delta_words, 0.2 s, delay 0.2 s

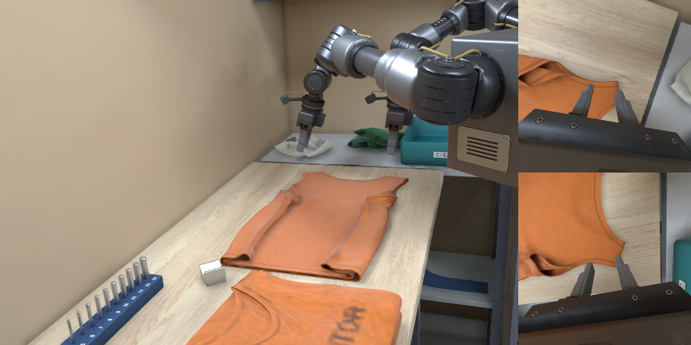R 350 458 1485, -14 99 5, 34 0 94, 39. L 99 457 1582, -26 96 10, 34 -1 94, 39. Base. Camera 1470, -3 32 95, 100 8 0

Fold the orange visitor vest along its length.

R right 4 down 20 away 1 cw 1 L right 8 down 20 away 6 cw 1 B500500500
